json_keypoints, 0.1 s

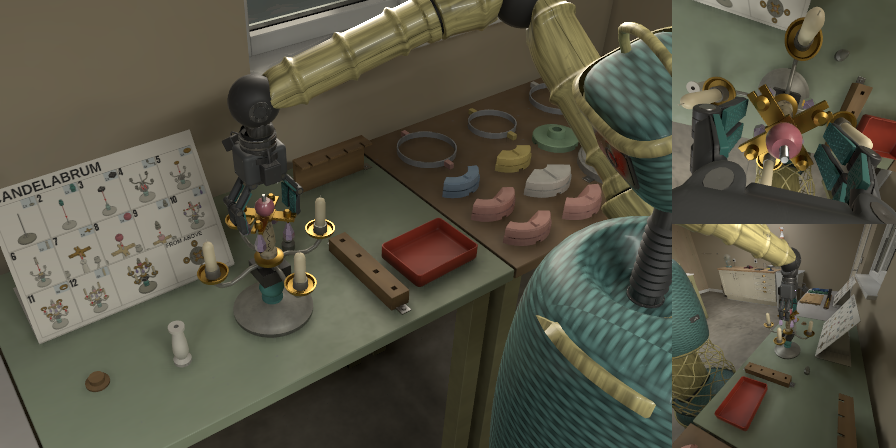R 714 50 239, 0 -1 -100, -23 -97 1, 94. Camera -168 734 1062, 57 -56 -61, -71 -71 -1
{"arm": {"points": [714.6, 50.9, 359.0, 726.8, 105.6, 238.5, 701.1, -5.7, 239.5]}}

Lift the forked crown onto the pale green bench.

{"arm": {"points": [714.8, 50.7, 358.8, 724.7, 97.1, 238.4, 703.7, 2.3, 239.2]}}
